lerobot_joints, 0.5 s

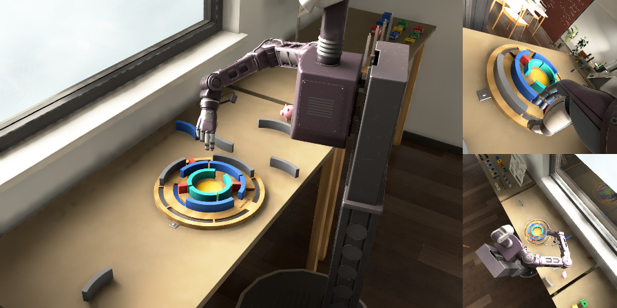R joints 63 50 -84 105 100 -56 -58, 404 -96 878, 1 0 -100, -20 98 0, 28, tips 12 19 105, 20 60 105, 5 59 105, -9 34 55, -18 32 50. Torso joints 696. Base. Camera -62 1299 1847, 22 -79 -56, -96 -29 3
{"j1.pos": 63.3, "j2.pos": 50.5, "j3.pos": -84.3, "j4.pos": 105.1, "j5.pos": 100.3, "j6.pos": -56.4, "j7.pos": -57.8, "grip.pos": 35, "thumb_x.pos": 12.5, "thumb_y.pos": 18.6, "thumb_z.pos": 104.6, "index_x.pos": 19.9, "index_y.pos": 59.9, "index_z.pos": 105.5, "middle_x.pos": 5.3, "middle_y.pos": 59.3, "middle_z.pos": 105.0, "ring_x.pos": -8.6, "ring_y.pos": 33.9, "ring_z.pos": 55.4, "little_x.pos": -18.0, "little_y.pos": 32.3, "little_z.pos": 49.6, "t1.pos": 695.8, "forward.pos": 0.0, "left.pos": 0.0, "turn_left.pos": 0.0}

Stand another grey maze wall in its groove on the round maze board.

{"j1.pos": 60.3, "j2.pos": 65.6, "j3.pos": -85.6, "j4.pos": 113.1, "j5.pos": 95.0, "j6.pos": -44.6, "j7.pos": -44.5, "grip.pos": 35, "thumb_x.pos": 12.7, "thumb_y.pos": 18.4, "thumb_z.pos": 104.5, "index_x.pos": 19.9, "index_y.pos": 59.8, "index_z.pos": 105.5, "middle_x.pos": 5.3, "middle_y.pos": 59.4, "middle_z.pos": 105.0, "ring_x.pos": -8.6, "ring_y.pos": 33.9, "ring_z.pos": 55.1, "little_x.pos": -17.7, "little_y.pos": 32.3, "little_z.pos": 49.5, "t1.pos": 695.4, "forward.pos": 0.0, "left.pos": 0.0, "turn_left.pos": 0.0}
